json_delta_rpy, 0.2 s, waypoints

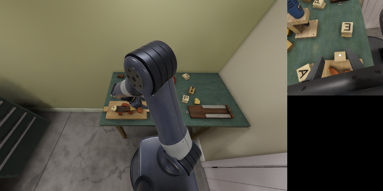R 367 135 88, 9 -66 -74, -98 -18 4, 57. Base. Camera 14 154 673, 58 -1 -81, -1 -100 0

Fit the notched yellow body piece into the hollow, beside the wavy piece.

{"arm": {"position": {"x": -4.5, "y": -63.3, "z": 5.6}, "rotation": {"roll": 0.2, "pitch": 1.5, "yaw": 1.5}}, "base": {"forward": 0.2, "left": 0.1, "turn_left": 0.0}}
